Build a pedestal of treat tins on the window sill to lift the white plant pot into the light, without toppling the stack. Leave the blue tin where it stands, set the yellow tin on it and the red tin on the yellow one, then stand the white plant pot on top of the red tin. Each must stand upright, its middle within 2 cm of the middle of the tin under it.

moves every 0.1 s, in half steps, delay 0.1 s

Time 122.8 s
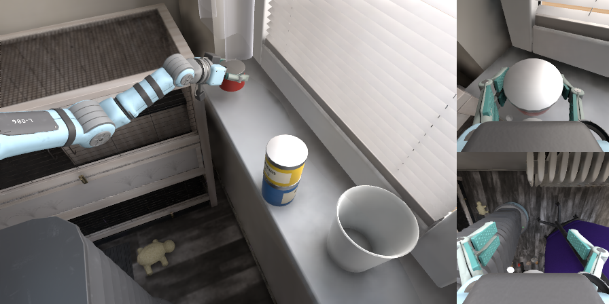C551 R509616215500600500538500407120e476516188 L500631434558550564574501433083e419614361

L535442399500524500500
L537446395498528499500
L537452395498530499500
L536454394498530499500
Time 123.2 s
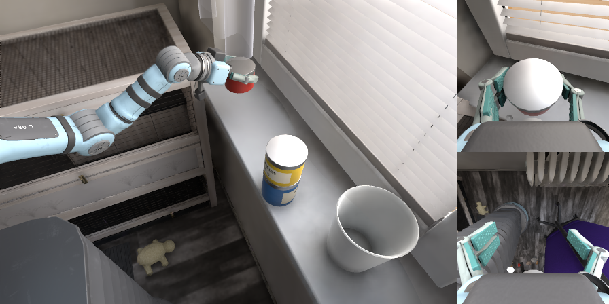C551 R509616215500600500538500407120e476516188 L506620416566550556564501423083e420616358

L536454394500530500500
L536456394500532500500
L535458391498532499500
L537460388498532499500
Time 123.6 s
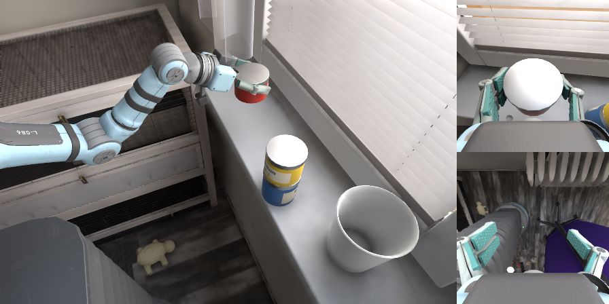C551 R509616215500600500538500407120e476516188 L514611395576550541547501412083e425618353

L537466385500532500500
L537472385500530500500
L537478385498528499500
L536486390498526499500
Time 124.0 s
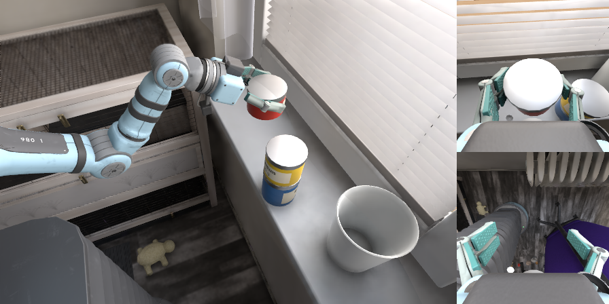C551 R509616215500600500538500407120e476516188 L522604369583550523526501403083e436619340

L532492399498522499500
L526496417500516500500
L519500434500510500500
L513502454498506499500
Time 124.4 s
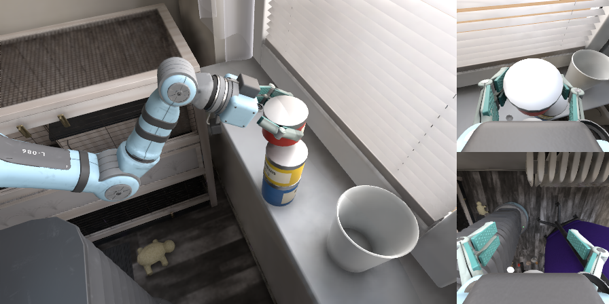C551 R509616215500600500538500407120e476516188 L528603352586550512514501401083e441619330

L508502474498504499500
L502500489
hold
hold
